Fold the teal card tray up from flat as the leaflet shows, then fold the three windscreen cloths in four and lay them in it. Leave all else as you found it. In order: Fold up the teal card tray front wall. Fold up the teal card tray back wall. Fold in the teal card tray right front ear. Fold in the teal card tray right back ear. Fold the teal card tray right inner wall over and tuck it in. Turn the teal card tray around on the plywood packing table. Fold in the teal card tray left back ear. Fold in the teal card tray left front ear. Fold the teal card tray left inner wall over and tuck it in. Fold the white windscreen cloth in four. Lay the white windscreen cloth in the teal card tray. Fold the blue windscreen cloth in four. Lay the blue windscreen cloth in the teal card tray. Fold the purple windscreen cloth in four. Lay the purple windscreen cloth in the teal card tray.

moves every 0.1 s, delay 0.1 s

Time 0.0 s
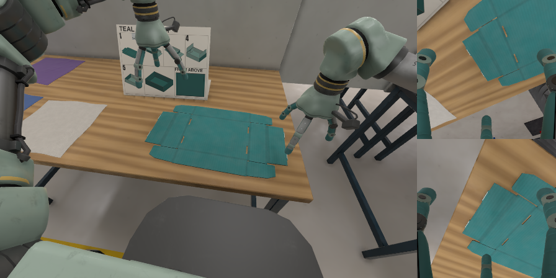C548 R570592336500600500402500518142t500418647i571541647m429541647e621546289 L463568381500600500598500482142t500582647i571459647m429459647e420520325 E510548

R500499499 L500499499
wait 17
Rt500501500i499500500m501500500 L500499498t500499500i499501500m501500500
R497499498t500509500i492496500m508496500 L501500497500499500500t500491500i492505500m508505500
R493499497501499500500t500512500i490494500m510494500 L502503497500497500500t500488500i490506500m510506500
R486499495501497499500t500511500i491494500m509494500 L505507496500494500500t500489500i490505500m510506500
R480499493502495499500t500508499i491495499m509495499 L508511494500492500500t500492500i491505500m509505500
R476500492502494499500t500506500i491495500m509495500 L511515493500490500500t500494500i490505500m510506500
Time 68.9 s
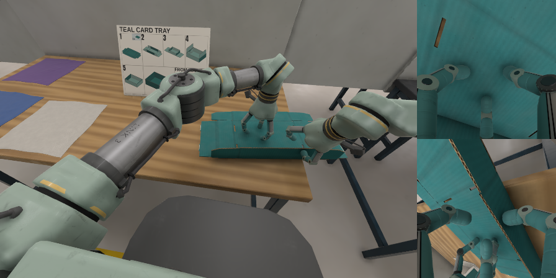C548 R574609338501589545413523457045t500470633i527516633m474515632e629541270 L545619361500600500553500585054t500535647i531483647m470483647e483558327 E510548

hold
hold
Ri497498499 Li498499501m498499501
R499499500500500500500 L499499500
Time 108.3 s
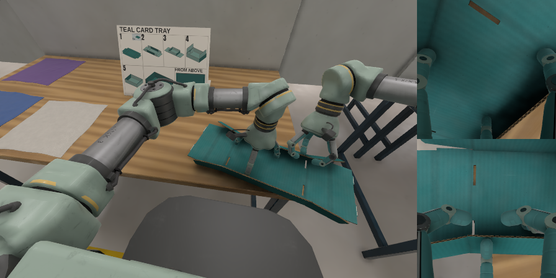C548 R576610326483591463439520577044t500470633i526515633m474515632e621542288 L540619334500600500443500582142t500582647i571459646m429459646e470564334 E510548

hold
Lt500498501
hold
hold
Rm494501505
Lm503503502
Li488502504
Rm493501505
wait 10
Rm492501505
hold
Lt500498500
hold
hold
hold
Rm492502505
hold
hold
Lt500497502
Lm503503501
hold
hold
Lt500497501
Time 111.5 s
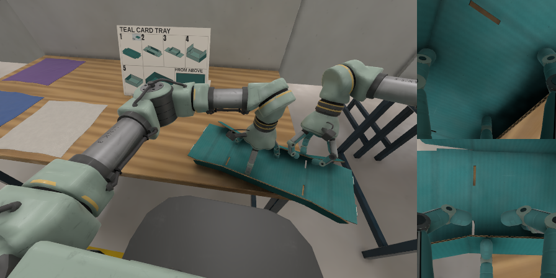C548 R576610326483591463439520577044t500470633i526515633m474515632e621542288 L540619334500600500443500582142t500582646i571459647m429459647e470564334 E510548

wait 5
Lm503503502
hold
Rm492502505 Lt500496501
hold
R501503498 Li488503504
R502500499
R505496503 Lt500496502
R507493508m493502504
R509492514
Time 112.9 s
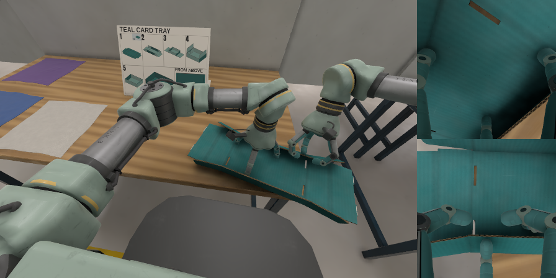C548 R577609326483591463439520577047t500470633i526515633m470516635e621541288 L540619334500600500443500582142t500583646i571459647m429459647e470564334 E510548

R510492519m498501501 Lt500495502
R510494521m500500499
R510497523m502499498
R510500522m503498498
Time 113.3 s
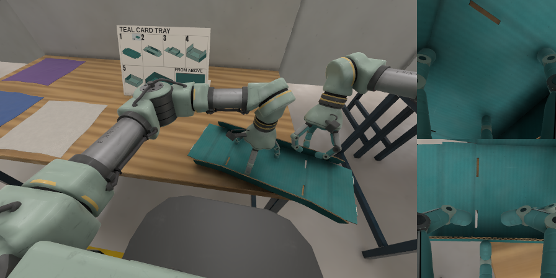C548 R580607332483591462439521577048t500470633i526515633m468517636e618540291 L540619334500600500443500582142t500582646i571459647m429459647e470564334 E510548

R509502521m504498498
R508503517m505499498
R505503513m504499498 Lt500494502
hold
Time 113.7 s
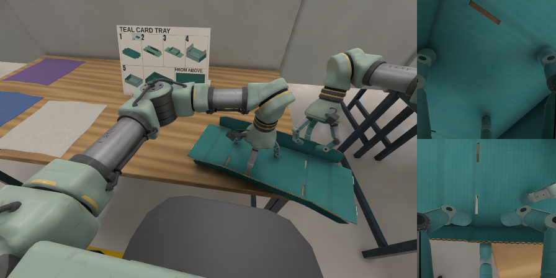C548 R583607338483591461439521577045t500470633i526515633m472516634e614540295 L540619334500600500443500582142t500582646i571459647m429459647e470564334 E510548

R501501503
hold
R500500500
Lt500494503
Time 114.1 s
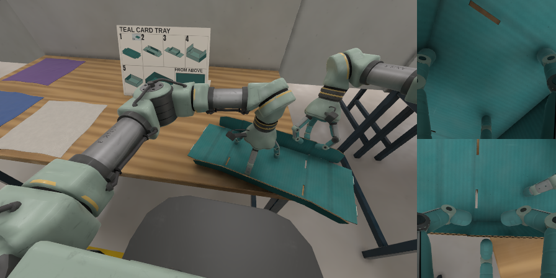C548 R584608339483591462439521577044t500470633i526515633m474515633e613541295 L540619334500600500443500582142t500582647i571459646m429459647e470564334 E510548

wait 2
R499497500 L499508500t500494502
R499494500 L499506500
R499488499 L499502500m502504502
R499484499 L499497499t500495502
R499480499 L499495499500501499500i488503504
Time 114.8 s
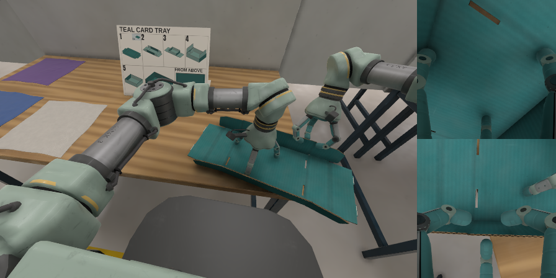C548 R584606339483591462439521577044t500470633i526515633m474515633e613539295 L540618334500600500443500582142t500581647i570459647m429459647e470564334 E510548

R499479499 L499494499500504499500t500496501
R499480498502499501500 L498495500500511500500t500498500i494503502
R498481498504498501500 L497496500500519500500t500500499i498502501m499499499
R499483497508496503500 L496497501500524500500t500504499i502501500m499497499
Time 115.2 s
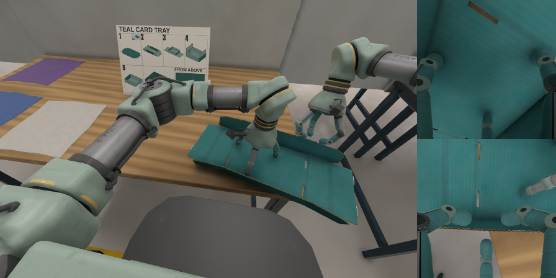C548 R580603337483591462439520576044t500470633i526515633m474515633e610538291 L536619331500600500447500585136t500577648i561461650m431462648e465564332 E510548

R499483496511494504500 L496498502500527500500i508498497m498497498
R500484494514492505500 L495498503500527499500t500503499i509498497e497498501
R500485493515492505500 L494499504501528500500i508498497
R501486492516491506500 L494499504501528500500t500501499
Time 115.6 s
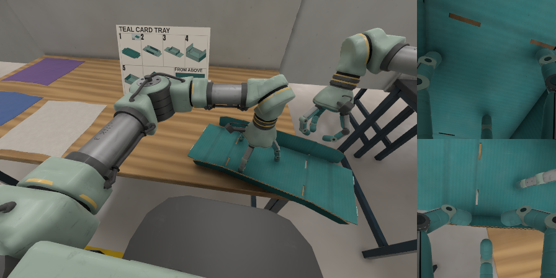C548 R580598336481594471434509574044t500470633i526515633m474515633e615536285 L535619332500600500472500596142t500581647i568460648m429460647e464562332 E510548

R501486491516492506500 L493499504501528500500i502499499
R501486490516491506500 L493498504500528500500
R501487488516491506500 L494498504500528500500
R502488487515491506500 L494499504500528500500
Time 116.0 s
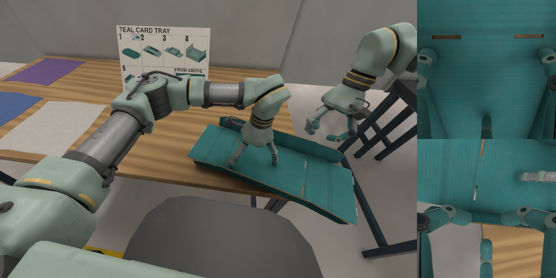C548 R580595334477596485427493568044t500470633i526515633m474515633e623536277 L533619333500600500501500600142t500582646i571459647m429459646e462560332 E510548

R502489486515491506500 L495499503500528500500
R503489485515491506500 L496499503500527499500
R503490485516491506500 L496499501500526500500
R503491483516492506500 L497501501500520500500
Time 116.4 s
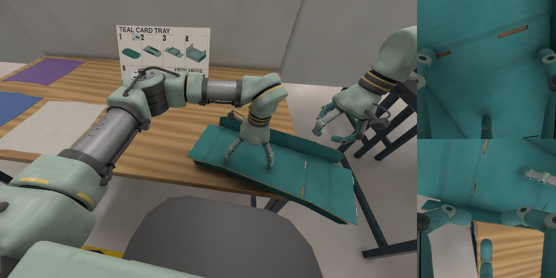C548 R581592331472596498422479559044t500470633i526515633m474515633e629538267 L532619335500600500529500596142t500582646i571459647m429459646e461558333 E510548

R503492483516492506500 L498502500500513500500
R504494482515492505500 L499505499
R504495483514492505500 L499507499
R503496485512493504500 L499508499
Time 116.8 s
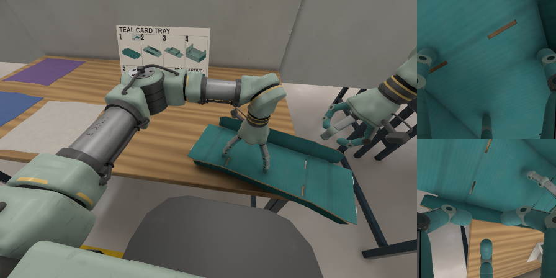C548 R582590326466593511419465547044t500470633i526515633m474515633e635542256 L532620335500600500543500590142t500582646i571459647m429459646e461558333 E510548

R501497488509495503500 L499506499
L498506499
hold
Lm501500501
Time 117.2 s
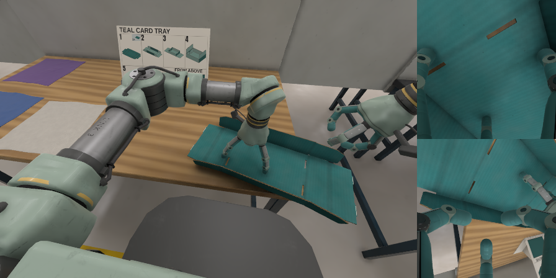C548 R583589323463591518418458539044t500470633i526515633m474515633e638544251 L532621335500600500543500590142t500582646i572459646m428459646e461558333 E510548

hold
Li499501501
Lt500499501
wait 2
R500499500 Li498501501
R500499501 Lm502500501
hold
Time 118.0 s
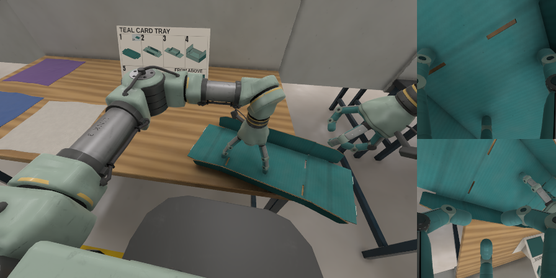C548 R583589323463591519418458539044t500470633i526515633m474515633e638544251 L532621335500600500543500590142t500582647i572458646m428459647e461558333 E510548

Li498502501
Lm502501500
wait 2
Rt500498502i502501502m499501502
Rt500488510i511507510m489507510 Lt500499500
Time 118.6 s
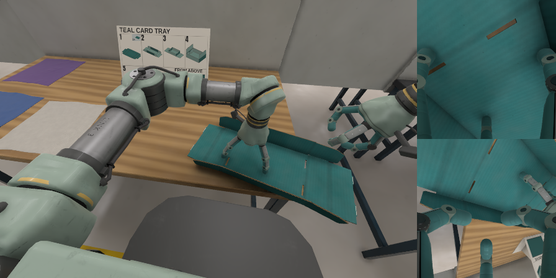C548 R583589324463591518418458539044t500470633i526515633m474515633e638544251 L532621335500600500543500590142t500582647i572459646m429459646e461558333 E510548

Rt500471514i528516515m473516515 Li497502501
Rt500461512i537521512m464521512 Lm503501501
Rt500465505i533519504m467519504
Rt500477500i521512499m479512499 Lm503501502
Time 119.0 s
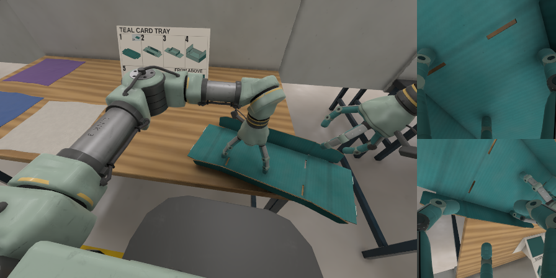C548 R583589324463591518418458539114t500436648i557532648m444533648e638544251 L532621335500600500543500590142t500582646i572459646m428459646e461558333 E510548

Rt500487498
Li497502502
hold
R497499499500500501500t500512500i492496500m508495500 L498505501i497503502
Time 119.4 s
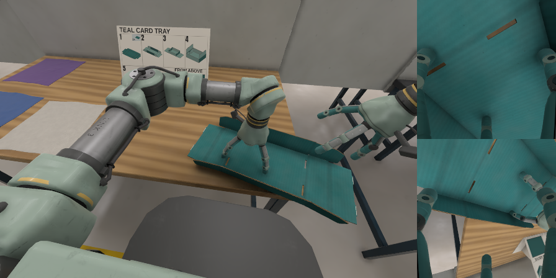C548 R583589324463591518418458539142t500418647i571541647m429541647e638544251 L532621335500600500543500590142t500582646i572459646m428459646e461558333 E510548

R493499498t500513500i489494500m511494500 L498505503
R487499496501500502500t500512500i490494500m510494500 L497505508i496503502
R480499494501500502500t500507499i491495499m509495499 L495506514m504501502
R474499492501500503500t500505500i490494500m510494500e499499502 L494506520
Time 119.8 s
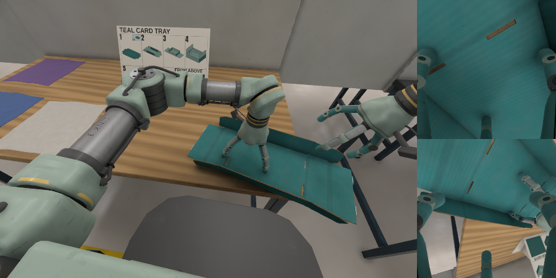C548 R581589323461590519419457539122t500432647i560535647m440535647e638545251 L532621336500600500543500590142t500581647i571458646m428458646e461558333 E510548

R470499490501500503500t500505500i490494500m510494500 L493506524m504502502
R468499490502500504500t500505500i490494500m510494500 L493506525i497505502
R469500490502500504500t500507500i490494500m510494500 L493506524m505503502
R470500491502500504500t500508500i496498500m504498500 L493506523i498506502
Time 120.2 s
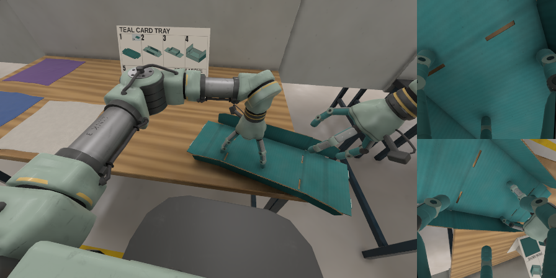C548 R573589321459589520420454538100t500438647i548528647m452528647e637544252 L530620343500600500543500590142t500581647i570457646m428458646e460557334 E510548

R471501491502500504500t500508500i496498500m504498500 L494506522m505504502
R471500491502499504500t500508500i497498500m503498500 L494506521i498507502
R472500491502499504500t500497500i498499500m502499500 L494506519
R473500491502500504500t500505500i488493499m512493499 L495506517m505504502
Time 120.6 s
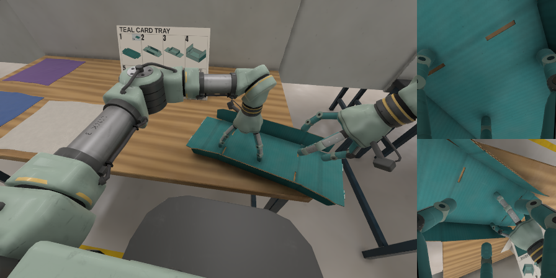C548 R564589318455587522422450537085t500448647i543525647m457525647e637545254 L529620349500600500543500590142t500582647i571458646m429458646e460557334 E510548

R475501492502500504500t500503500i499499500m501499500 L495505516t500500501
R475501492502500504500t500504500 L495505515i497507502
R476502492502500504500t500503500 L495505514m505504502
R477502493501500504500 L496506512m505504502
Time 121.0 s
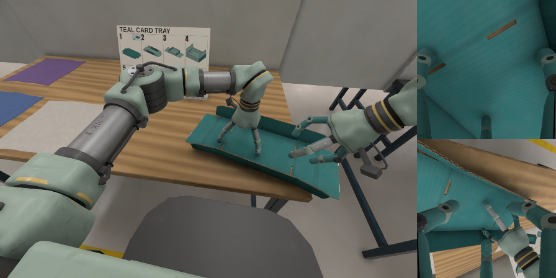C548 R557590316452584524424446536079t500450647i540523647m460523647e637546255 L529620353500600500543500590142t500582647i572459646m429459646e461557334 E510548

R478502493502500504500 L496506510t500499500
R479502493502500504500 L496506508
R480502494502500504500 L496506507
R481503494502500504500 Lt500499500
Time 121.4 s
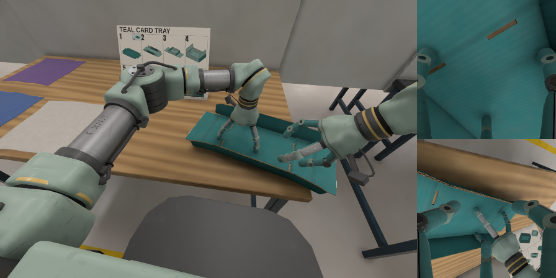C548 R551590314448582526426442535080t500452647i542524647m459524647e636547257 L528620356500600500543500590142t500583647i571459646m429459646e461556334 E510548

R482503494501500504500 L497506504i496505503
R483506494502500504500e498504504
R484511495502500504500 L497508503
R486514496502500504500 L497509502t500499500m504504503
